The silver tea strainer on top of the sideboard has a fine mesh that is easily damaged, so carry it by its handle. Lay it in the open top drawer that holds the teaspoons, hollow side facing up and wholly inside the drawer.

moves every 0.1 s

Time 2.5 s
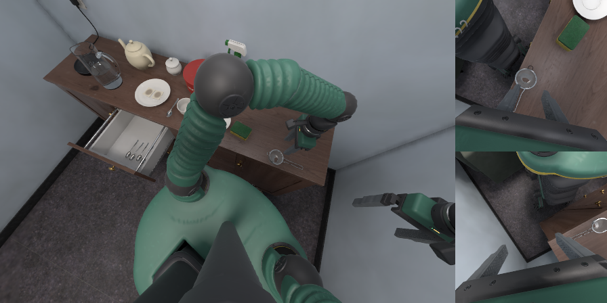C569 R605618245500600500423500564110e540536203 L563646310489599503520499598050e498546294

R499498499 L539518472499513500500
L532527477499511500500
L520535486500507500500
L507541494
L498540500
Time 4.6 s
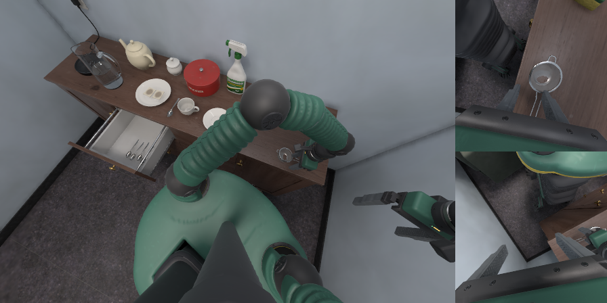C569 R606617246500600500423500564110e542536205 L575669303489599509533495594050e518559297

L498507500497500500500
L500498499499500500500
L501489499
L502482500496501500500e495498508
L510480502495501500500
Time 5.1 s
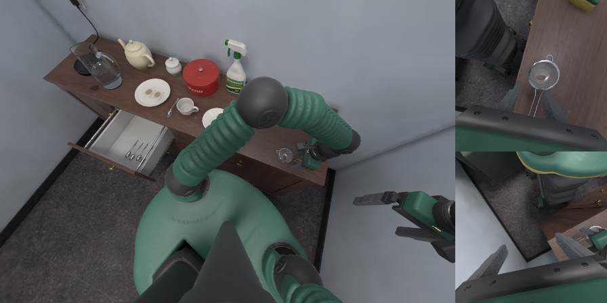C569 R606617246500600500423500564110e540536204 L576664302489599507534497594050e515558296

L520483505496501501500
L523491505
L520497503499500500500
L510498502
R498498499 L502498501
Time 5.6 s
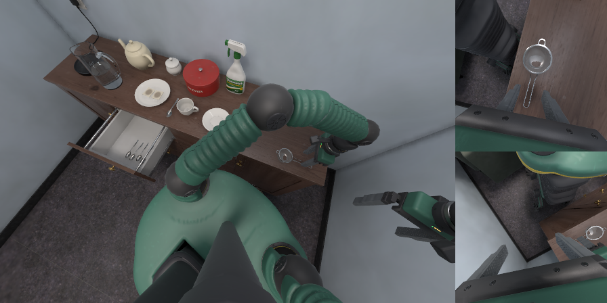C569 R605617246500600500423500564110e540536204 L585661303488599504534500594050e520564298

hold
hold
hold
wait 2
L498498500
hold
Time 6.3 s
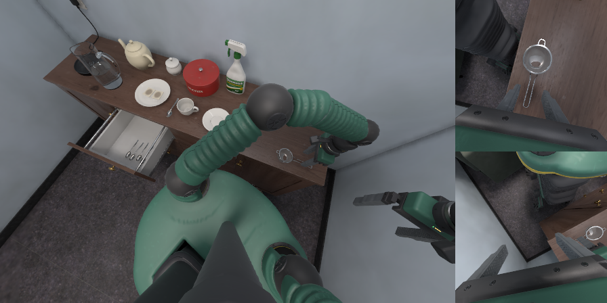C569 R606617246500600500423500564110e540536204 L585661303488599504534500594050e520564298

hold
hold
L497508500
L496518500
L496523501
L497521501
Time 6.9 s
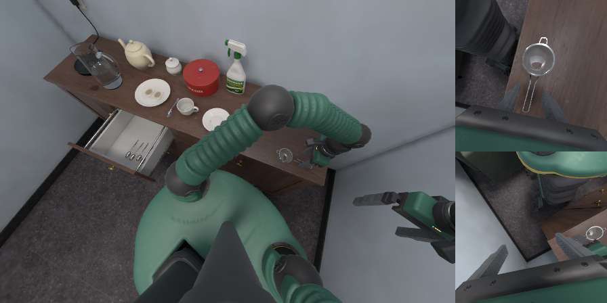C569 R606617246500600500423500564110e540536204 L584666304488599504534500594050e522566299

L497516500
L497511499
hold
L499500500
hold
hold
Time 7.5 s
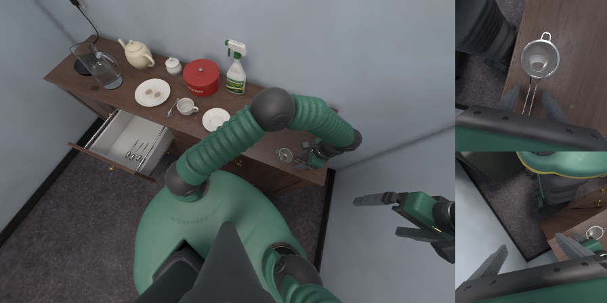C569 R606617246500600500423500564110e540536204 L583673304488599504534500594050e523567299

L499499500500500500463
hold
hold
hold
hold
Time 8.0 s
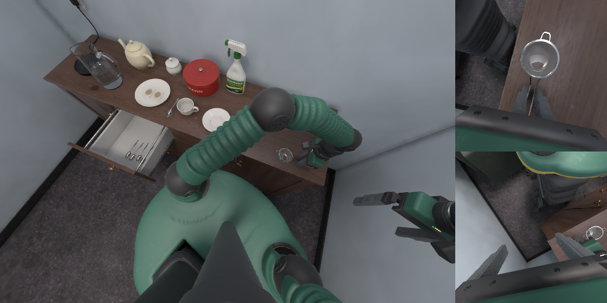C569 R606617246500600500423500564110e540536204 L583673304488599504534500594017e523567299

L499498500500500499493
L499494500
L498486500
L497477499
L496469497
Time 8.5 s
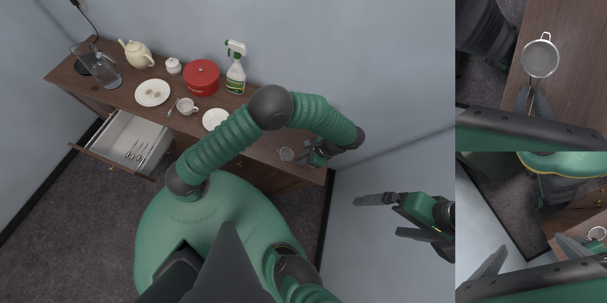C569 R605617246500600500423500564110e540536204 L583668304489599504534500594017e521565299

L492463494
L486460490
L483463488
L482470487
L486481490
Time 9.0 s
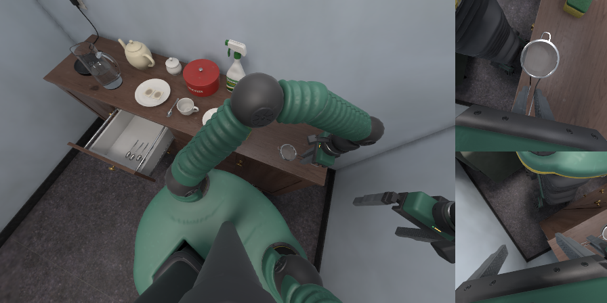C569 R606617246500600500423500564110e540536204 L577650299490599504534499594017e511554294

L493491495
hold
hold
hold
B499503503
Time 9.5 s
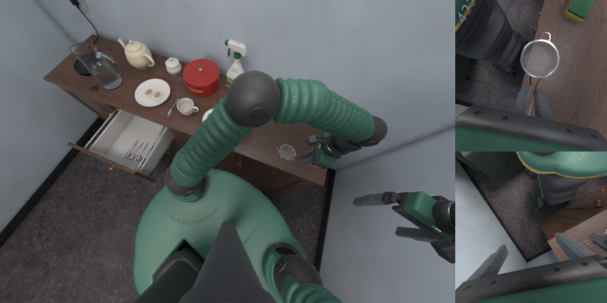C569 R606617246500600500423500564110e540536204 L576648297489599504534500594017e510553294

B497512510
B494525520
B492537530
B489546538
B486553544
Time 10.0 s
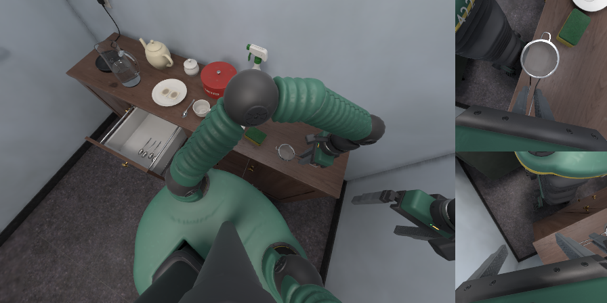C569 R604618247500600500423500564110e537536205 L574649299489599504534500594017e506552295

B485558547
B485558549
B485556548
B486551544
B488545538
